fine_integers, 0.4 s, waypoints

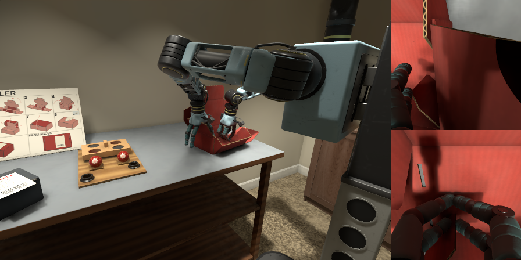R 498 -106 23, 14 -1 -99, 1 100 0, 0, tips 18 -8 131, 19 4 125, -19 5 126, -19 -14 129. L 497 77 60, 2 -14 -99, 2 99 -14, 112, tips 19 66 131, 19 -65 131, -19 -70 130, -19 66 131. Base. Camera -147 684 385, 71 -64 -30, -66 -75 2
49762,-10625,2269,181,29964,-77,0,1840,-772,13058,1857,387,12488,-1857,474,12603,-1857,-1368,12912,49709,7693,5955,262,31118,-2187,11170,1867,6606,13068,1857,-6547,13110,-1857,-7005,12972,-1857,6567,13117,0,0,0

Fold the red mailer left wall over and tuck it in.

49912,-10561,2061,71,29994,-58,0,1808,-563,13003,1857,-198,12178,-1857,-511,12026,-1757,318,12157,49710,8029,11244,267,31409,-847,8822,1867,5205,13093,1857,-5221,13162,-1857,-6478,13117,-1857,5141,13128,-2,2,-3
